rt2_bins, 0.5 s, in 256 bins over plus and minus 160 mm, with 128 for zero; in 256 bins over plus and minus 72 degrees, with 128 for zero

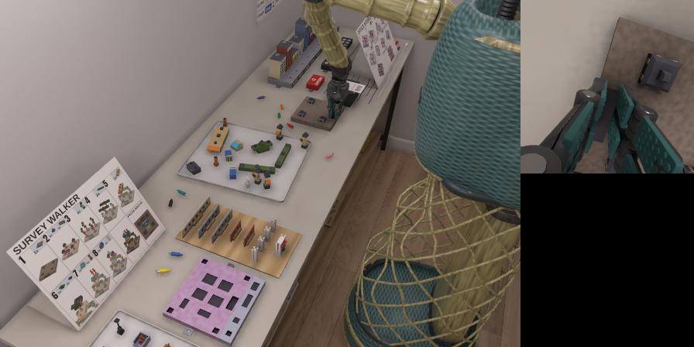R 497 -442 43, 0 0 -100, 99 -14 0, 13. Base. Camera 292 1290 1188, 23 -72 -66, -95 -30 1

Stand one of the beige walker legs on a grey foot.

0 128 128 129 128 128 128 199 128 128 128
